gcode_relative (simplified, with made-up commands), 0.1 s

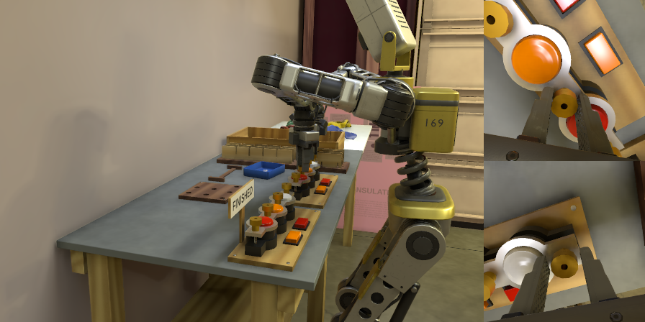R 294 -205 88, 0 0 -100, -11 -99 0, 34. L 296 -14 88, 0 0 -100, -64 77 0, 25. Base. Camera 65 1339 417, 30 -93 -22, -95 -31 0

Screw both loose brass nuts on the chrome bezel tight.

T1 G91 G1 X0.0 Y0.0 Z0.0 A0.0 B0.1 C3.4 S34.5
T2 G91 G1 X0.0 Y0.0 Z0.0 A0.0 B0.0 C0.0 S19.5
